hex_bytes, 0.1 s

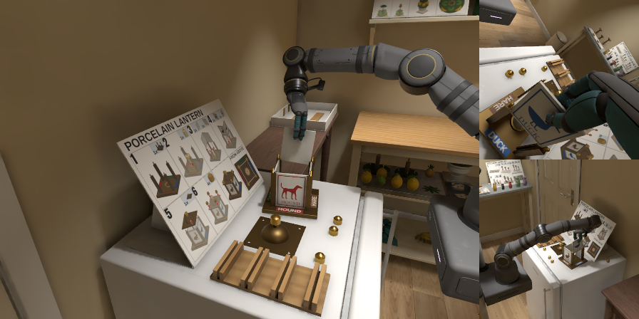R 155 270 779, -4 100 -3, -9 -3 -100, 0, tips 13 33 104, 18 47 106, 3 44 104. Base. Camera 459, -1 40 92, 100 3 0

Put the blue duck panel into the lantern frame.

800800800800800800FFF800800800800800800800800800800800800
